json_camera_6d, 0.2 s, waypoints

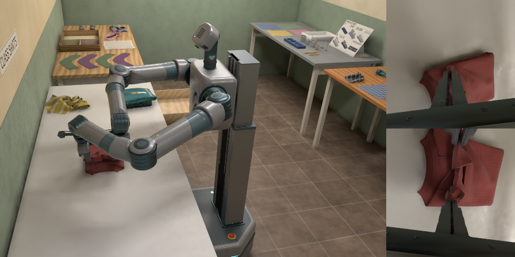R -358 128 1737, -18 60 78, -19 -80 57, 3. L -497 140 1702, -9 59 80, -21 -80 57, 7. Base. Camera 1805, 4 -87 -49
{"right": {"position": [-0.358, 0.128, 1.737], "rotation": [-0.964, 0.046, -0.261, -0.193, -0.797, 0.573], "gripper": 0.003}, "left": {"position": [-0.497, 0.140, 1.702], "rotation": [-0.973, 0.119, -0.196, -0.212, -0.796, 0.567], "gripper": 0.007}, "base": [0.000, 0.000, 0.000]}

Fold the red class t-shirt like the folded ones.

{"right": {"position": [-0.355, 0.145, 1.732], "rotation": [-0.963, 0.041, -0.267, -0.183, -0.824, 0.535], "gripper": 0.005}, "left": {"position": [-0.495, 0.158, 1.698], "rotation": [-0.974, 0.123, -0.191, -0.208, -0.822, 0.530], "gripper": 0.007}, "base": [0.000, 0.000, 0.001]}
